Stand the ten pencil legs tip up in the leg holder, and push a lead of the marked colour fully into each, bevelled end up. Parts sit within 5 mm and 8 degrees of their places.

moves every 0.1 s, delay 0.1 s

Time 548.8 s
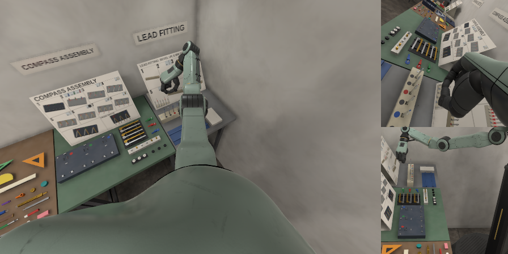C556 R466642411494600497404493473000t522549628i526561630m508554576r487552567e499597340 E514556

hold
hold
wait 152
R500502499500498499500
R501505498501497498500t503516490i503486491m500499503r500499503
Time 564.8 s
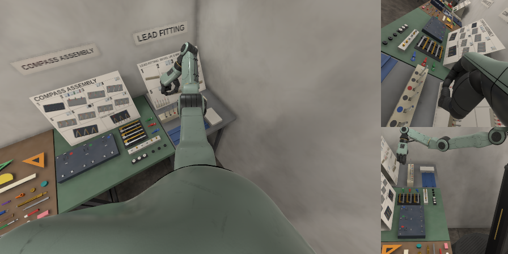C556 R467645410498600499406498465000t522546627i525567629m508552586r487549576e498596340 E514556

hold
Rm500500501
hold
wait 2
R500505499e499505500
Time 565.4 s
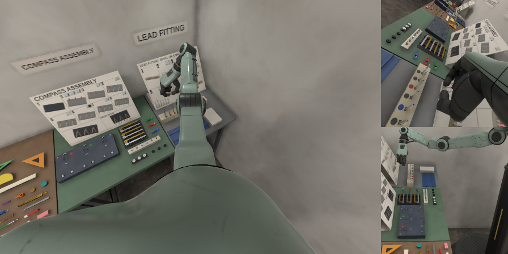C556 R467646410499600500407499463002t522541629i524572631m508553589r487549580e497596341 E514556

R500512499e499512500
R500520500e499517500
R500524501e500519500
R500522500e500519500
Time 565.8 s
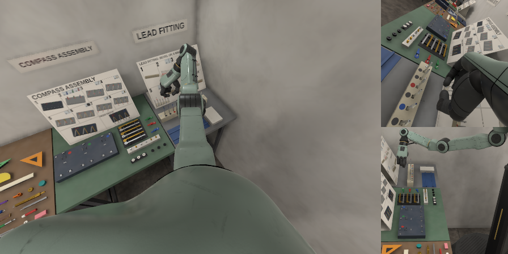C556 R467647410499600500407499463002t522541629i524572631m508553589r487549580e497596341 E514556

R500517500e500518500
R500516500e500518500
R500518500e500519500
R500518500e500519500
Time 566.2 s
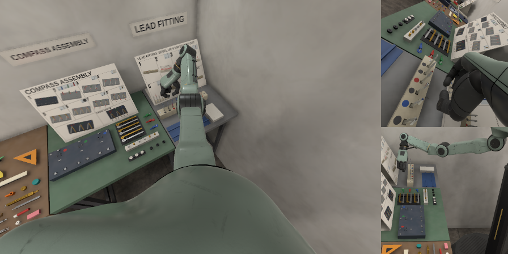C556 R467648410499600500407499463002t522541629i524572631m508553589r487549580e497596341 E514556

R500514500e500518501
R501507500e500512501
Re500504501
R500499500
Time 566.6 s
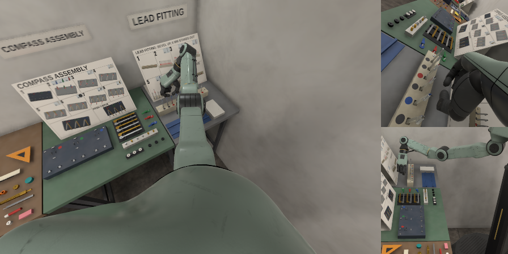C556 R467647410499600500407499463002t522541629i524572631m508553589r487549580e497596340 E514556

hold
hold
R500508499
R501515498
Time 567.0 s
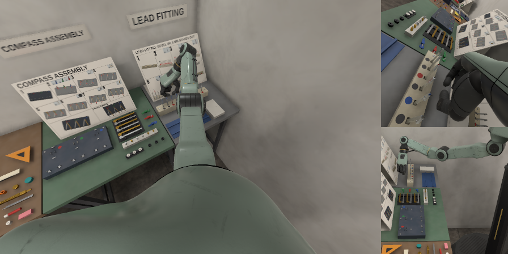C556 R467646410499600500407499463002t522541629i524572631m508553589r487549580e497596341 E514556

R502522497
R502525497
R502524497
R501518499
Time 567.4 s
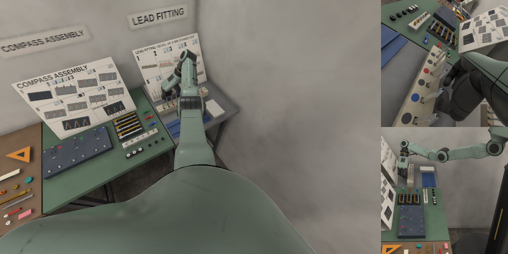C556 R467655409499600500407499463002t522541629i524572631m508553589r487549580e497599339 E514556

R500512500
R500507499
R500503500
R500503500500500499500
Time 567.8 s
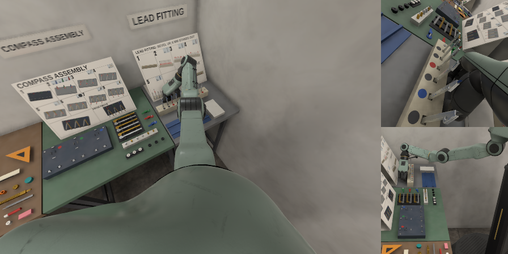C556 R467661409499600500407499463002t522541629i524572630m508553589r487549580e497600339 E514556

Rt501500500
Ri499501501
Rt501502500i500499501
Rt500505500i500496501
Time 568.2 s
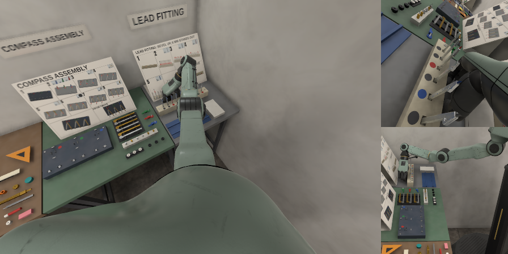C556 R467661409500600500407500463002t522541629i524571630m508553589r487549580e497600339 E514556

hold
R501503500t500504500i501496501
Rt500503500i500496501
Rt500503500i500496501
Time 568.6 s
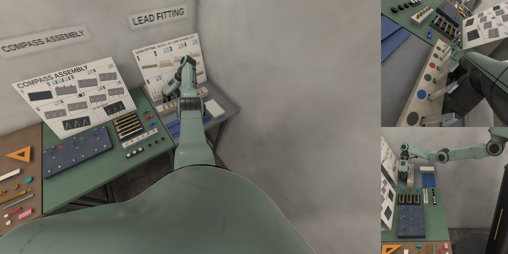C556 R467661409500600500407500463000t522546629i525567630m508553589r487549580e497600339 E514556

Rt500504500i500496501
Rt500500499i500499500
Rt500503498i500497498m500500497r500500498
Rt501505497i501494497m500499496r500500496
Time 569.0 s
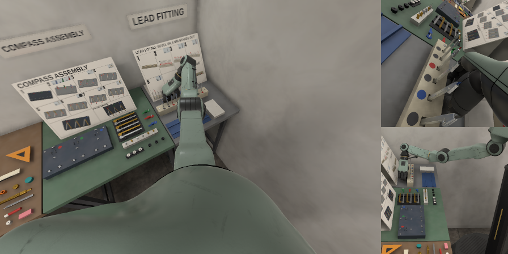C556 R467661409500600500407500463000t522548628i525565630m508553589r487549580e497600339 E514556

Rt502511494i502489495m500500496
Rt502510495i502491496m500500496r500500496
Rm500500497
Rt501507497i501495498m500500498r500501498
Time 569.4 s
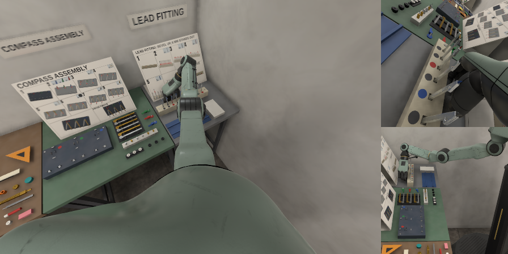C556 R467661409500600500407500463000t523549628i526562629m508553584r487549574e497600339 E514556

Rt501507496i500494497
hold
Rt501505497i500496498
Rt501506497i500495498
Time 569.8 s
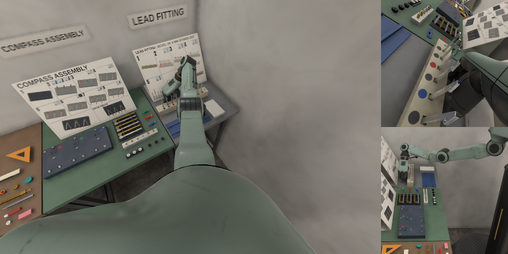C556 R467661409500600500407500463000t522549627i526562629m508553583r487549573e497600339 E514556

Rt502507497
Rt502508497
Ri501493497
Rt502509496
hold
R500502500t502510495i501492496m500500499
Ri502491496r500500499
Rt503511494i502491495
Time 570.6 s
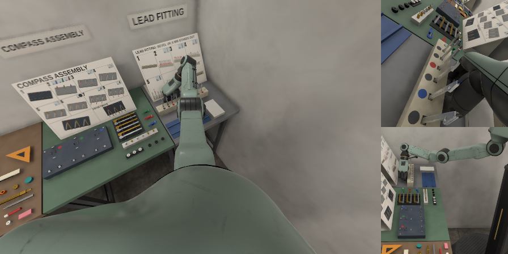C556 R467661409500600500407500463000t522549628i525562629m508553582r487549573e497600339 E514556

Ri502490495
R500501500t502512494m500500499
Rt503512494i501490494r500501499
Rt503513493i502489494
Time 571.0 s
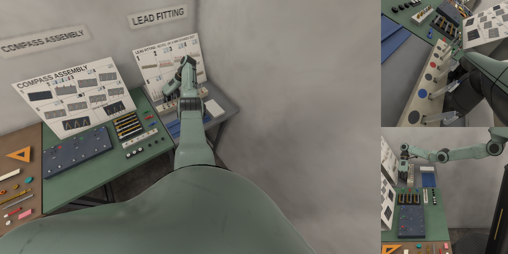C556 R467661409500600500407500463000t521549628i525562629m508553581r487549572e497600339 E514556

Rt504514492i503488493m500501499
hold
Rt504515492r500500499
Rt504515491i503487492m500500499
Rt504516491
Ri503486491m500500499
Rt504517490i503485491r500500499
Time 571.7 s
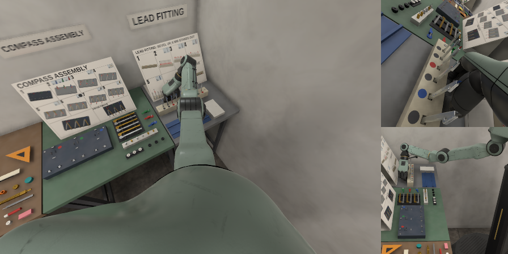C556 R468661409500600500407500463000t521550628i526562629m508553579r487550570e497600339 E514556

Rm500500499
Rt504518489i503484490
Ri503484489m500500499
R500501500t505519489r499501499
Rt505519488i504483488m500500499
R500500500t505520488
Rt505520487i504482488r500500499
Rt505521487i504481487m500500499
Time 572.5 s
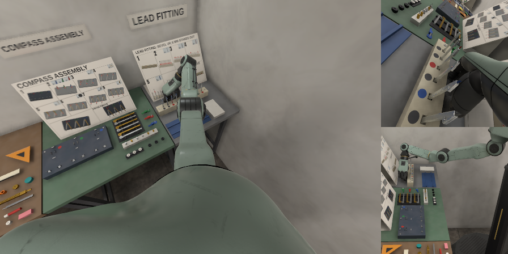C556 R468661409500600500407500463000t521550628i525562629m508553577r486551569e497600339 E514556

Rt505521486
R500499499
Rt505522486m500501499
R500498500
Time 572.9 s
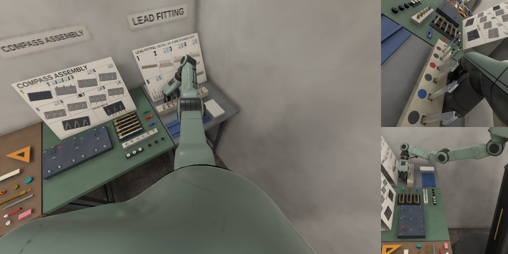C556 R468660408500600500407500463000t521550628i526562629m508553576r486551568e497600339 E514556

R500497500i504480486r500501499
hold
R500499500
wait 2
R500496500
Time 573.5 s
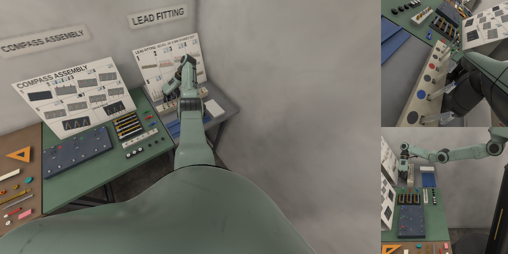C556 R468659408500600500407500463000t521550628i526562630m508554576r486552567e497600339 E514556

R500492500
R499490501
R499489501
R499486502
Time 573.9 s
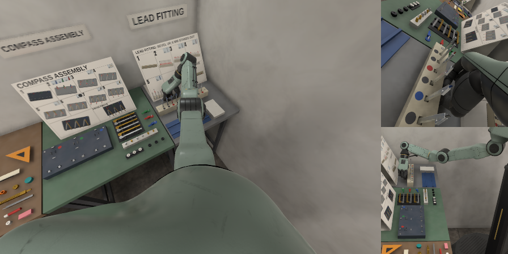C556 R467657409500600500407500463000t521550628i526562630m508554576r486552567e497600339 E514556

R499485502
R499485502
R499487501
R499489501
